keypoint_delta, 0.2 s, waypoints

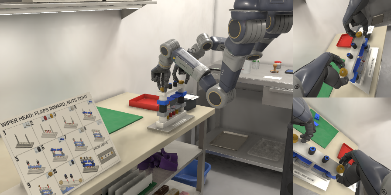R 180 421 1766, 0 100 0, -82 0 57, 35, tips 15 21 124, 24 72 125, 6 72 125, -10 40 66, -22 39 60. L 80 421 1617, 0 100 0, 30 0 -95, 35, tips 15 -22 124, 23 -72 126, 6 -72 125, -10 -40 66, -22 -39 59. Base. Camera 1509, 0 28 96, 100 0 0

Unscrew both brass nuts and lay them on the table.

R499500500505500497497501501t500500500i500500500m500500500r500500499l500500500 L500500499501499497498499505t500500500i500500500m500500500r500500499l500500500 B500500500
